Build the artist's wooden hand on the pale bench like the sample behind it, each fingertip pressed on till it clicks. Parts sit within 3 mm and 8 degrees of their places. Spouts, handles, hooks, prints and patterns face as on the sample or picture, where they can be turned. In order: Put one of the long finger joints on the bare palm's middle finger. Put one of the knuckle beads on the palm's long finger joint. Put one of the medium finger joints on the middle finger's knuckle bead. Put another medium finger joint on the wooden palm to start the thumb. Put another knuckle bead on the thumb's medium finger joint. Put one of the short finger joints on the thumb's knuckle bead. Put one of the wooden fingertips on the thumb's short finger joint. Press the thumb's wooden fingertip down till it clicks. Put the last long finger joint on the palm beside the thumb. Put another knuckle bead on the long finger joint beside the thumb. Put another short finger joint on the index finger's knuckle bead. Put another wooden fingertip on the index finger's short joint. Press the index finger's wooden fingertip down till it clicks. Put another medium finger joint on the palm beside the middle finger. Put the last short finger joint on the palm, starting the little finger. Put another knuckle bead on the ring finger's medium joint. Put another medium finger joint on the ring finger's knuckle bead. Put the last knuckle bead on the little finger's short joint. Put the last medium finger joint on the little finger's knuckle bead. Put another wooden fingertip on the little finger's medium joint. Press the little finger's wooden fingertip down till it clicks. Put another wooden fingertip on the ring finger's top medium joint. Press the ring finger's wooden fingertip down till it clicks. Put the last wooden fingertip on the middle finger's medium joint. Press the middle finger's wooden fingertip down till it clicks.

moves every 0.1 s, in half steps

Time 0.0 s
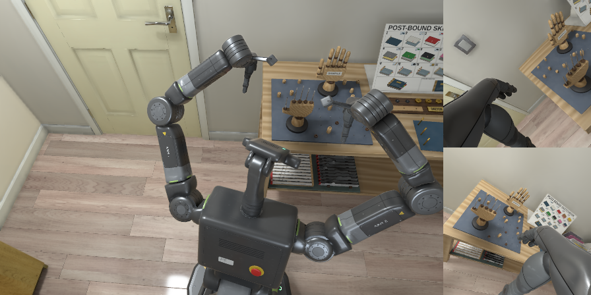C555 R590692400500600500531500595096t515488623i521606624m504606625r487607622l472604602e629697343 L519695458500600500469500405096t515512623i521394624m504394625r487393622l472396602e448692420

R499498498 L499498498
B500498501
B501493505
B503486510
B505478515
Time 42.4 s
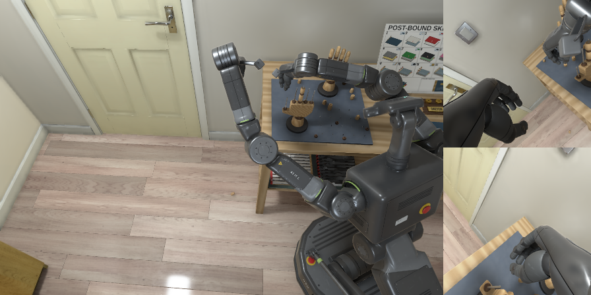C555 R558732484500600500475500597003t512537624i521556626m504553624r488570622l472572609e641706454 L509703463500600500473500404028t515475624i521432625m504431625r488430622l472428609e526706390

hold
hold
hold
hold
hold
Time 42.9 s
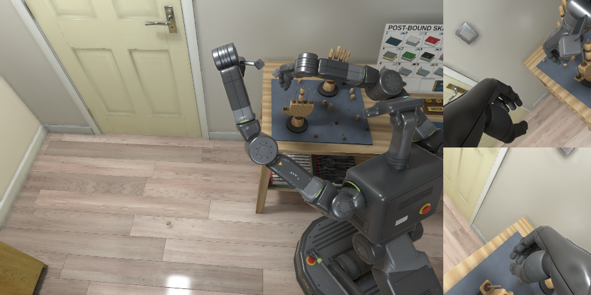C555 R558732484500600500475500597003t512537624i521556626m504553624r488570622l472572609e641706453 L509703463500600500473500404028t515475624i521432625m504431625r488430622l472428609e526706390

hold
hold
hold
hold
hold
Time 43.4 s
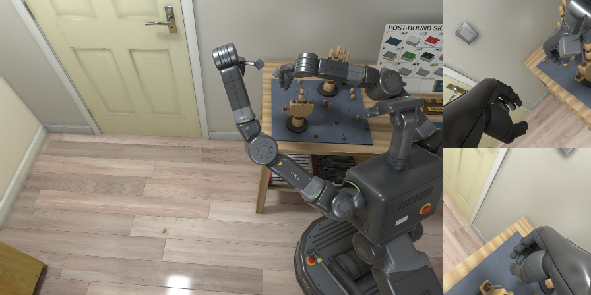C555 R558732484500600500475500597003t512537624i521556626m504553624r488570622l472572609e641706453 L509703463500600500473500404028t515475624i521432625m504431625r488430622l472428609e526706390

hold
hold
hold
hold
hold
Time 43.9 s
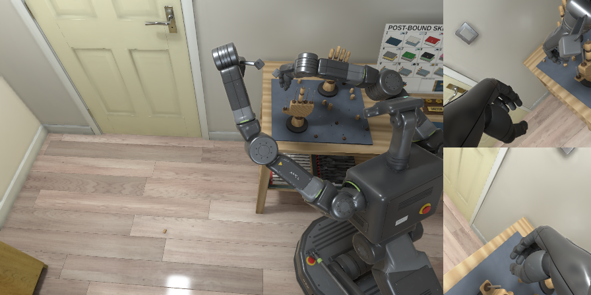C555 R558732484500600500475500597003t512537624i521556626m504553624r488570622l472572609e641706453 L509703463500600500473500404028t515475624i521432625m504431625r488430622l472428609e526706390

hold
Rt503498500i500503500m500506501r500489500l500490500
R503494498t503492500i500508500m500511501r500495500l500495500
R504480500t502488500i500512500m500514501r500502499l500502500
R509464499m500510500
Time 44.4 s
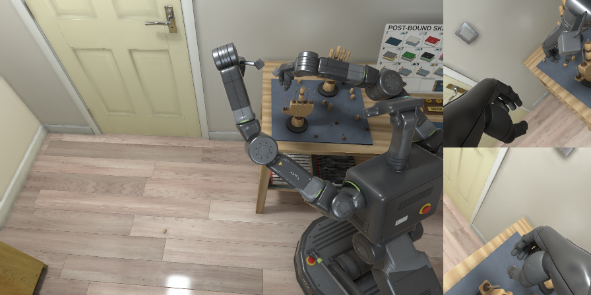C555 R558731484500600500475500597018t515530624i521563626m504564625r488565622l472567609e641705453 L509703463500600500473500404028t515475624i521432625m504431625r488430622l472428609e526706390

R522444500
R539434501500498500500
R564434504500494500500
R586446504500492500500
R602454503500492500500e601462539
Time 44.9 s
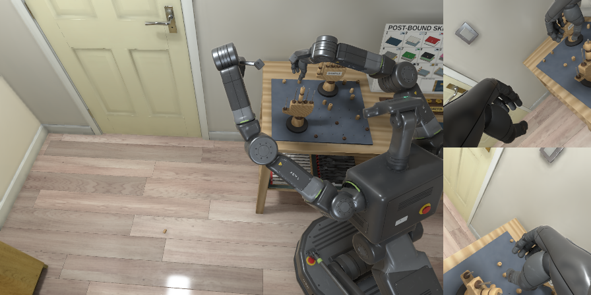C555 R572715485500600500471500596029t515525624i521569626m504569625r487569621l472571609e651698455 L509703463500600500473500404028t515475624i521432625m504431625r488430622l472428609e526706390

R605464497498494501500e603464531
R607468489498494501500
R607472486500492500500
R607472486499492498500
R608472483499494498500
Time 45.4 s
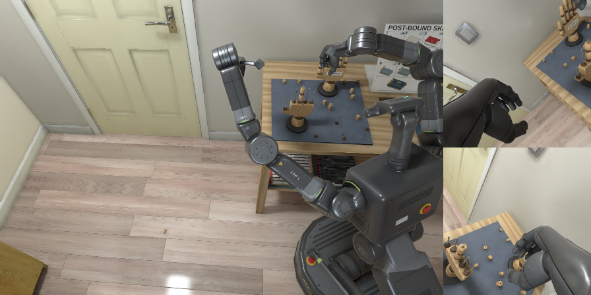C555 R596709482500600500466499594029t515525624i521569626m504569625r487569621l472571609e678692462 L509703463500600500473500404028t515475624i521432625m504431625r488430622l472428609e526706390

R610472482499494498500
R610472482500492500500
R603476483500492500500
R595478484499494498500
R572482487499496498500
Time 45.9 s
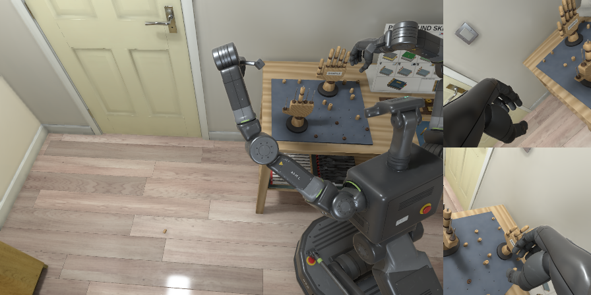C555 R624702478500600500460500592029t515525624i521569626m504569625r487569621l472571609e701693464 L510703463500600500473500404028t515475624i521432625m504431625r488430622l472428609e526706390

R548486490
R526492495500498500500
hold
hold
hold
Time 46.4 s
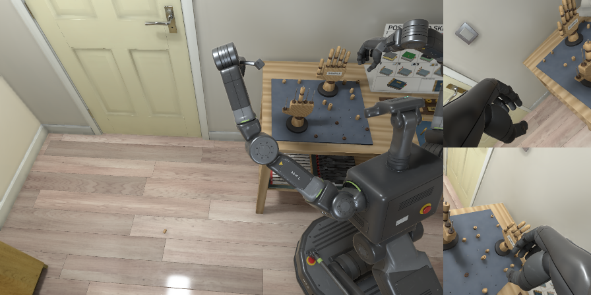C555 R629701477500600500459500591029t515525624i521569626m504569625r487569621l472571609e706694463 L509703463500600500473500404028t515475624i521432625m504431625r488430622l472428609e526706390

hold
hold
B501503499
B503508498
B506514496
B509520495
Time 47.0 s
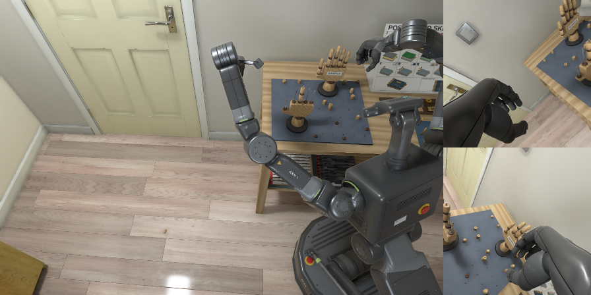C555 R627701477500600500459500591029t515525624i521569626m504569625r487569621l472571609e704694463 L508703464500600500473500404028t515475624i521432625m504431625r488430622l472428609e523706390

B511526494
B513532492
B515536490
B518542489
B520546489
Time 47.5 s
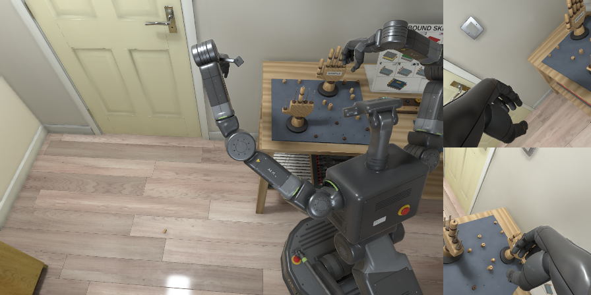C555 R612701478500600500462500593029t515525624i521569626m504569625r487569621l472571609e689694461 L493703468500600500470500405028t515475624i521432625m504431625r488430622l472428609e506706394

B522551487
B523555485
B525558484
B526562484
B527564484
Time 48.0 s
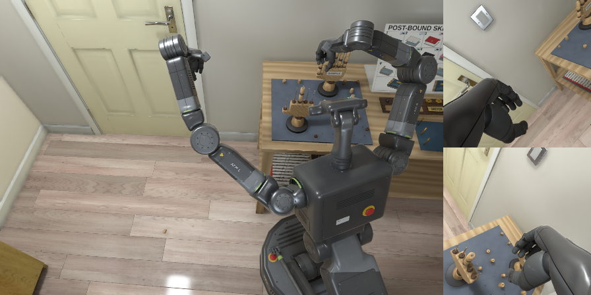C555 R587701479500600500467500594029t515525624i521569626m504569625r487569621l472571609e663694459 L467703476500600500465500406028t515475624i521432625m504431625r488430622l472428609e477706401

B529567483
B530569482
B530570482
B531571481
B531571481
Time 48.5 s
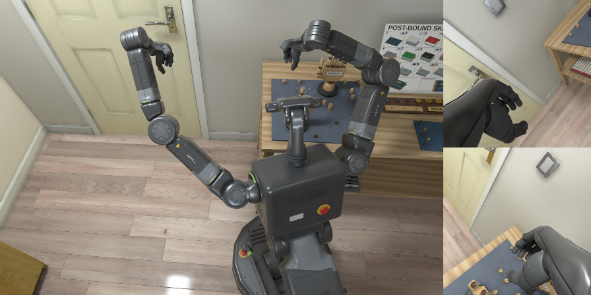C555 R560701483500600500472500596029t515525624i521569626m504569625r487569621l472571609e631694458 L440703486500600500460500409028t515475624i521432625m504431625r488430622l472428609e442706412

B531572481
B531572482
B530570482
B529567483
R508498497 B529567482
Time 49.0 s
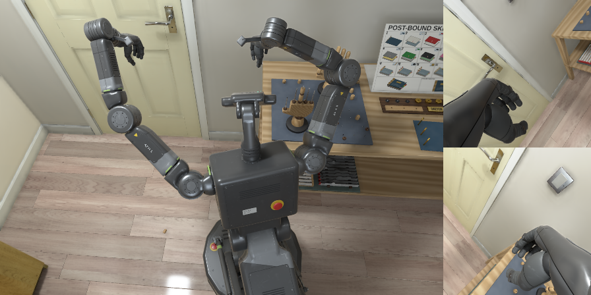C555 R526701489500600500479500598029t515525624i521569626m504569625r487569621l472571609e599694459 L406703501500600500453500412028t515475624i521432625m504431625r488430622l472428609e406706426

B528564483
B526561484
B524557486
B522553486
B521549487
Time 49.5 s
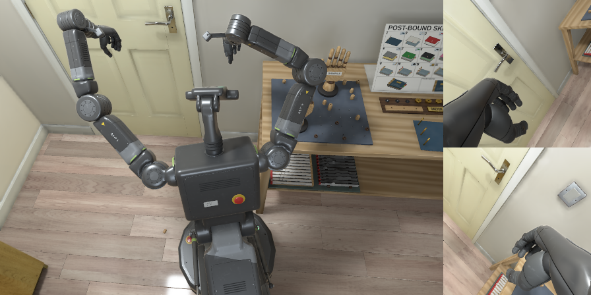C555 R500701496500600500485500599029t515525624i521569626m504569625r487569621l472571609e571694462 L381703515500600500448500414028t515475624i521432625m504431625r488430622l472428609e377706440

B519544488
B517540490
B515535491
B512529492
B510523494
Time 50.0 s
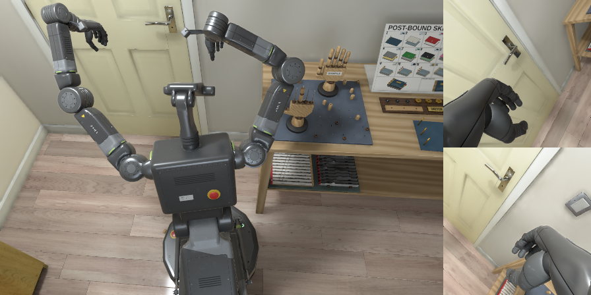C555 R483701501500600500488500599029t515525624i521569626m504569625r487569621l472571609e554694464 L366703524500600500445500416028t515475624i521432625m504431625r488430622l472428609e359706449

B507518496
B505512497
B502506498
hold
hold
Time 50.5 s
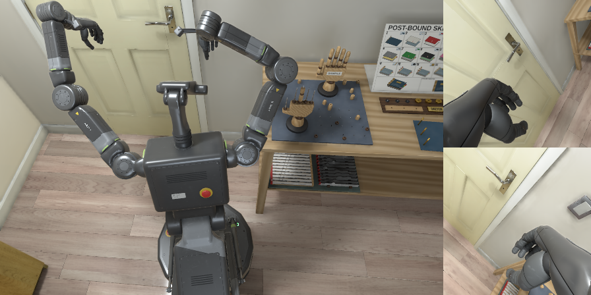C555 R479701503500600500489500599029t515525624i521569626m504569625r487569621l472571609e549694465 L361703527500600500444500417028t515475624i521432625m504431625r488430622l472428609e354706452

hold
hold
hold
hold
hold
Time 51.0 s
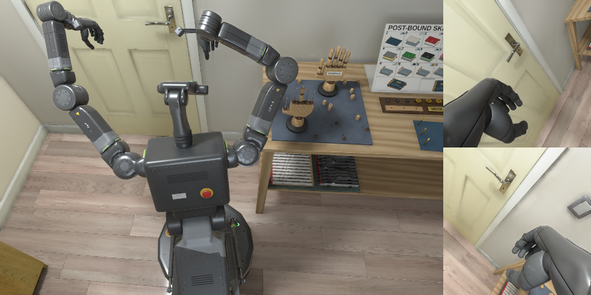C555 R479701503500600500489500599029t515525624i521569626m504569625r487569621l472571609e549694465 L362703526500600500444500417028t515475624i521432625m504431625r488430622l472428609e354706452

hold
R501508502e495520518 L503510501e504520517
R502528506497500499500e488550541 L502530506498500501500e504552536
R500552512e484576556 L500554512496500500500e502582551
R499558510e486580552 L501560509e499594550
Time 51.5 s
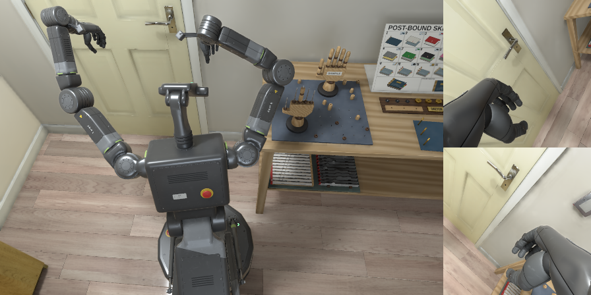C555 R479709505500600499489501599029t515525624i521569626m504569625r487569621l472571609e547702472 L362711528500600498444499417028t515475624i521432625m504431625r488430622l472428609e354715457

R500556500e492570536 L502556499e497594547
R502540492e496550517 L502540492e498574534
R503526486e499536503 L503524486e496552519
R505514485503500501500e496530498 L504510483503500501500e498530508
R503500486 L505494485
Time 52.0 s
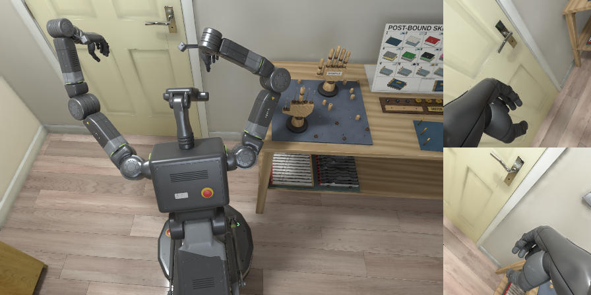C555 R479718503500600500489500599029t515525624i521569626m504569625r487569621l472571609e546715476 L362720527500600499445499417028t515475624i521432625m504431625r488430622l472428609e352733465

R502492489 L503488491502500499500
R502490492
hold
hold
R495502518 L499520503498498501500t500503500i500498500m500498500r500498500l500498500
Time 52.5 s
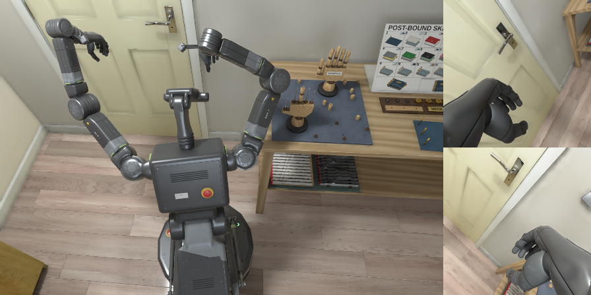C555 R479717503500600500489500599029t515525624i521569626m504569625r487569621l472571609e546715475 L362719526500600500445500417029t515475624i521432626m504431625r488430622l472428609e352732464

R487496528 L497538499499494503500e471538495
R477496538 L490568499497488502500i500498500e453562485
R472494549 L487590499497482502500e444578484
R470492553 L488604496496480500500e445586478
R471494554 L488610493495478503500
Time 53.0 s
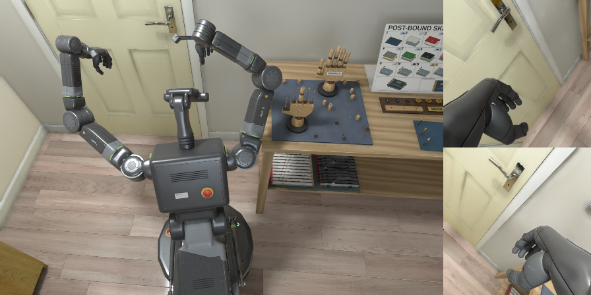C555 R473716513500600500489500599029t515525624i521569626m504569625r487569621l472571609e538715479 L359738526498600497455497411033t515477624i521429626m504429625r488428622l472426609e341748460

R472492553501502502500 L489610490495476503500
R471494554 L490612488494476502500
R471494554 L490610488494476502500
R472494553 L490610485494476502500
R479496545 L491612479496476500500e468548440
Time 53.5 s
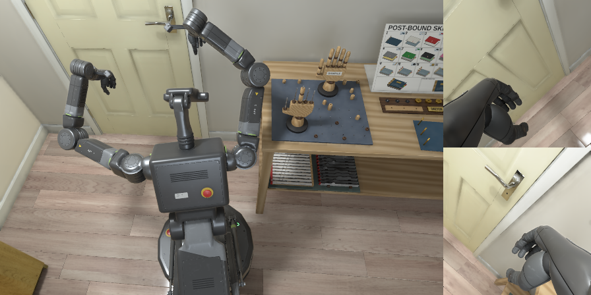C555 R465715529500600500490500600029t515525624i521569626m504569625r487569621l472571609e527714482 L356770523497600491477491403033t515477624i521429626m504429625r488428622l472426609e330766449

R484496534 L492610477496474500500e472538437
R492496517 L493610474496474500500
L494610475494474502500
L493610471494474502500
L495606470496474500500
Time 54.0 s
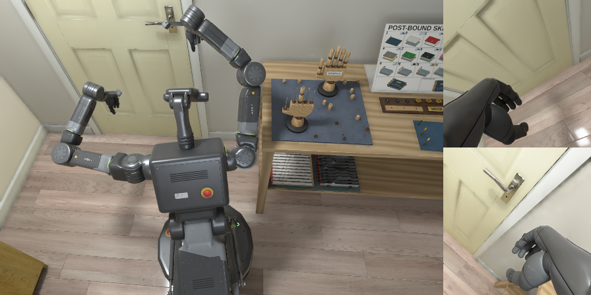C555 R463714532500600500490500600029t515525624i521569626m504569625r487569621l472571609e523714482 L354799516499599486500486401033t515477624i521429626m504429625r488428622l472426609e324774433

L494610466496474500500
L496608464496474500500
L498606463497474499500
L498606461497474499500
L499606458497474499500
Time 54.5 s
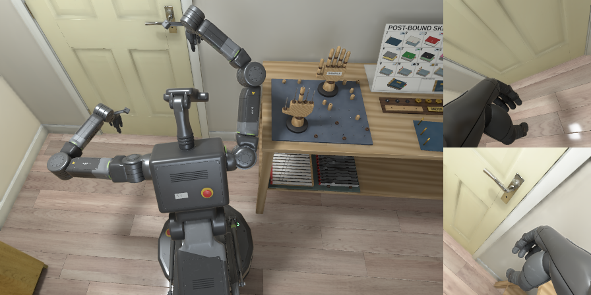C555 R463714532500600500490500600029t515525624i521569626m504569625r487569621l472571609e523714482 L353824508503599483520483404033t515477624i521429626m504429625r488428622l472426609e322777421

L500604455496474500500
L501606454497474499500
L503604453497474499500
L502602451497474499500
L503602448498474501500e502514499
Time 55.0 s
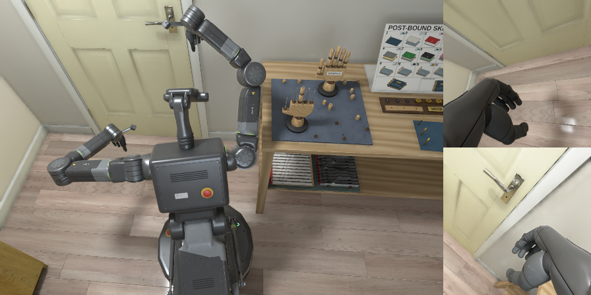C555 R463714532500600500490500600029t515525624i521569626m504569625r487569621l472571609e523714482 L353854495508598481544480412033t515477624i521429626m504429625r488428622l472426609e322779416

L504602447500476500500
L506600446500476500500
L507600444500476500500
L508598442500476500500
L510598441500476500500
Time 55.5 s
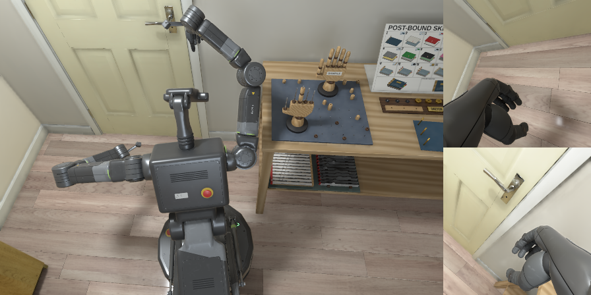C555 R463714532500600500490500600029t515525624i521569626m504569625r487569621l472571609e523714482 L354880481512598483561479423033t515477624i521429626m504429625r488428622l472426609e323785416

L512598440500478500500
L513596439500478500500
L513592439501478502500e516552506
L514594436501480502500
L516594435502482503500
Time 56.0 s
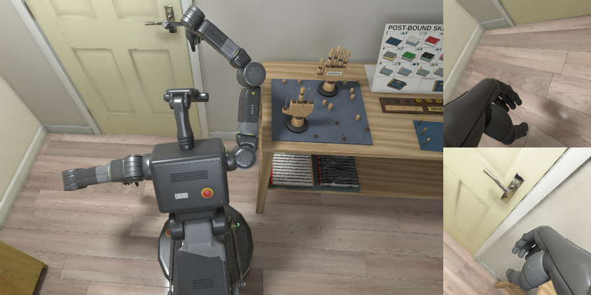C555 R463714532500600500490500600029t515525624i521569626m504569625r487569621l472571609e523714482 L357906466514598486574480436033t515477624i521429626m504429625r488428622l472426609e326798416

L517594434502482503500
L520592435502482503500
L520590435502484503500
L520588435502486503500e541564490
L523590433503488505500e546566490
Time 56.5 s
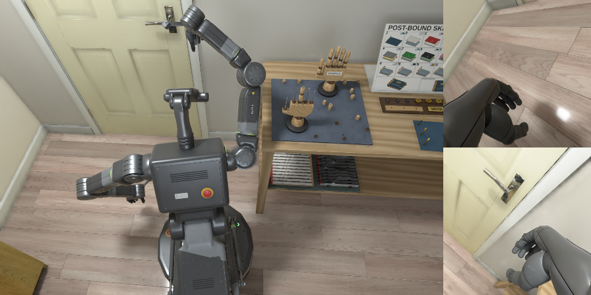C555 R463714532500600500490500600029t515525624i521569626m504569625r487569621l472571609e523714482 L362928451514598489582483446033t515477624i521429626m504429625r488428622l472426609e335815413

L526590433503488505500e553570487
R502500499 L528590432503490505500e559570481
L527588438503492505500e568568480
L528588439503494505500e576568482
L526584448503496505500e578562485
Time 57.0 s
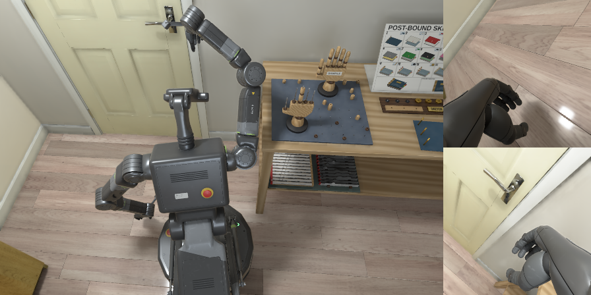C555 R463714532500600500490500600029t515525624i521569626m504569625r487569621l472571609e523714482 L369954433510599494587488452033t515477624i521429626m504429625r488428622l472426609e351833409

L521566463e568548492
L514544477e550532496
L505520492501500502500e526516500
hold
L500498500
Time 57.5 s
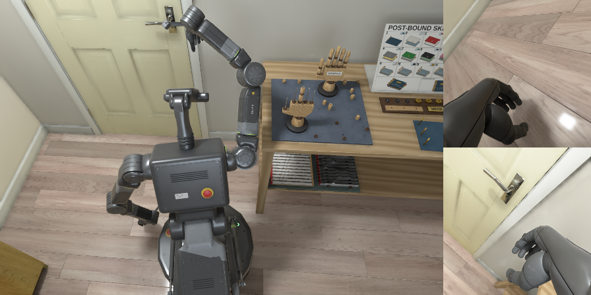C555 R463715532500600500490500600029t515525624i521569626m504569625r487569621l472571609e523714482 L371962429509599495587489453033t515477624i521429626m504429625r488428622l472426609e362840407

hold
hold
hold
L497498499
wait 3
B499499500
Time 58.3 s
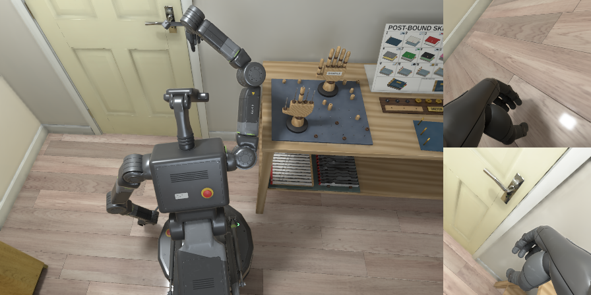C555 R463715532500600500490500600029t515525624i521569626m504569625r487569621l472571609e523714482 L371962429509599495587489453033t515477624i521429626m504429625r488428622l472426609e362840407

B495492500
B486479499
L501496502 B477467498
B473461497
L500496500 B474462497
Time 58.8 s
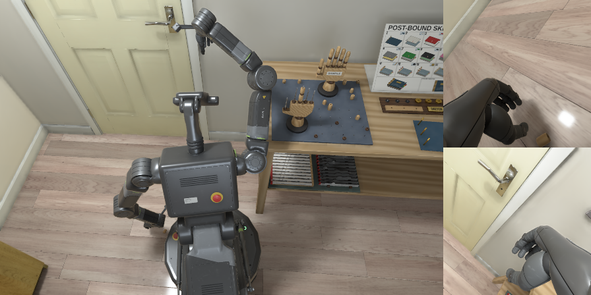C555 R473714527500600500491500600029t515525624i521569626m504569625r487569621l472571609e536714475 L381962424509599494587489452033t515477624i521429626m504429625r488428622l472426609e374840401

B481471498
B490486500
hold
hold
hold
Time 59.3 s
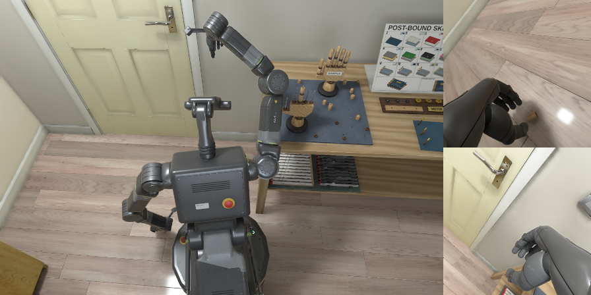C555 R483715522500600500491500600029t515525624i521569626m504569625r487569621l472571609e543714471 L391963419509599494587489452033t515477624i521429626m504429625r488428622l472426609e382840397

hold
hold
hold
hold
R502498499 L507510500502494503500
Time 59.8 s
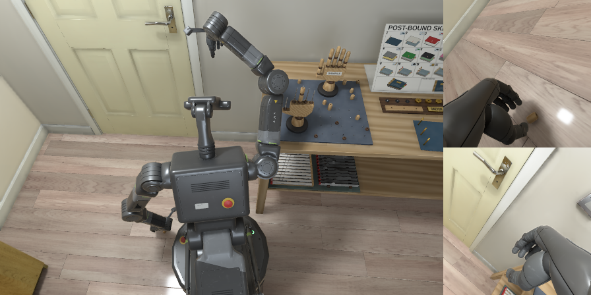C555 R484715521500600500491500600029t515525624i521569626m504569625r487569621l472571609e544714471 L391962419509599494587489452033t515477624i521429626m504429625r488428622l472426609e382840397

L514524500503490505500
L513536499
L503540501501496502500
L498536501
L501530502
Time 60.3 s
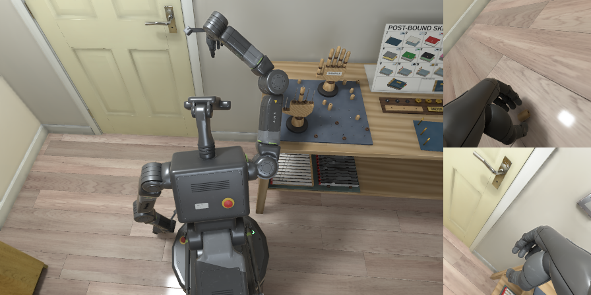C555 R484714521500600500491500600029t515525624i521569626m504569625r487569621l472571609e543714471 L393971419508600496590492456033t515477624i521429626m504429625r488428622l472426609e396847399

L500516500
hold
hold
hold
L500498500
L500500500
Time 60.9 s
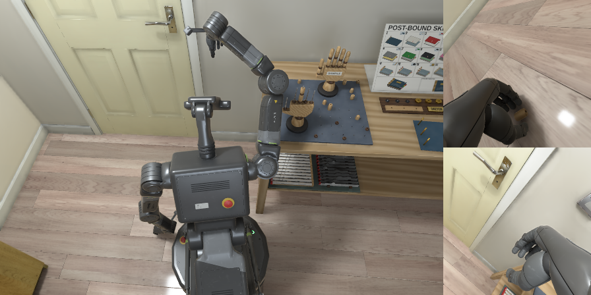C555 R484714521500600500491500600029t515525624i521569626m504569625r487569621l472571609e543714471 L393974419507600496590492456033t515477624i521429626m504429625r488428622l472426609e400848400

L500504500
L500504500
L500504500
L500502500
L500498500
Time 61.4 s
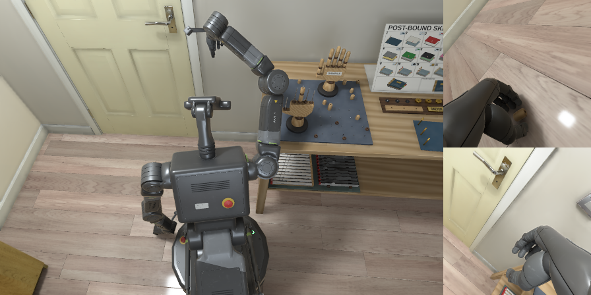C555 R484714521500600500491500600029t515525624i521569626m504569625r487569621l472571609e543714471 L393975419507600497590492456033t515477624i521430625m504429625r488428622l472426609e403849400

hold
hold
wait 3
Lt501498500m500502500
Lt501491501i500504500m499505501
Lt501491501i501504501
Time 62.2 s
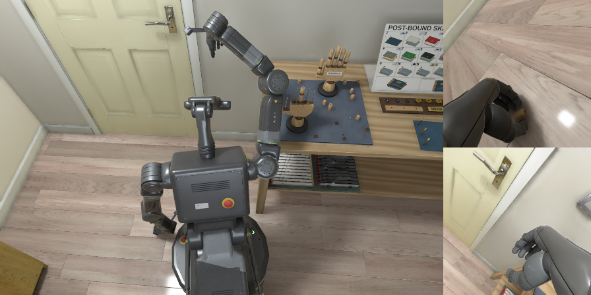C555 R484714521500600500491500600029t515525624i521569626m504569625r487569621l472571609e543714471 L393975419507600496590492456026t515473625i521431626m504432626r488428622l472426609e403849400

Lt501490500m500505501
Li501503500m500505501
Lm501505501
Lm501505501
Lt500498500m501506500
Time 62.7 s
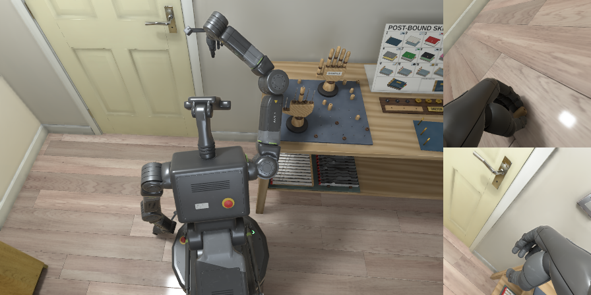C555 R484714521500600500491500600029t515525624i521569626m504569625r487569621l472571609e543714471 L392974419506600496590493456015t516466625i522434626m504437628r488428622l472426609e402849400

Lt500497499
Lt500495498m500505499
Lt499496498
Lt499495498i500502500
Lt498494498
